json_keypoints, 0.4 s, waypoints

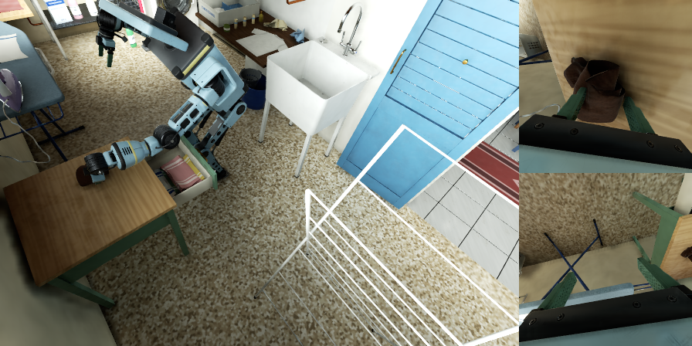R 406 -316 962, 41 0 -91, 0 100 0, 110. L 727 212 745, 19 -51 -84, 21 86 -47, 67. Base. Camera 640 1185 1806, -43 -40 -81, -77 63 10
{"right": {"points": [356.7, -316.1, 1071.0, 406.4, -380.7, 961.6, 406.3, -250.7, 962.0]}, "left": {"points": [704.8, 273.2, 845.6, 736.3, 249.5, 724.2, 717.7, 174.8, 765.3]}, "base": [0.0, 0.0, 0.000]}

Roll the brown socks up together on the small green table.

{"left": {"points": [704.3, 267.8, 843.2, 734.2, 240.1, 723.9, 717.5, 173.9, 760.1]}}
